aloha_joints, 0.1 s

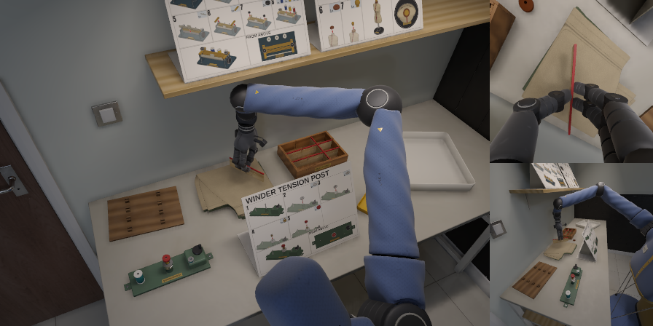R joints 123 26 -127 86 -73 34 24, 856 -208 125, -6 2 -100, -51 86 5, 0, tips 0 -10 176, 15 10 178, -15 10 177. Torso joints 502. Base. Camera -87 212 1184, 64 -28 -71, -40 -92 0
[2.147, 0.459, -2.210, 1.501, -1.268, 0.590, 0.411, 0.00, 0.000, -0.010, 0.176, 0.015, 0.010, 0.178, -0.015, 0.010, 0.177, 0.502, 0.000, 0.000, 0.000]

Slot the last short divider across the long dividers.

[2.151, 0.513, -2.233, 1.476, -1.296, 0.592, 0.458, 0.00, 0.000, 0.018, 0.160, 0.015, -0.015, 0.166, -0.015, -0.013, 0.166, 0.502, 0.000, 0.000, 0.000]
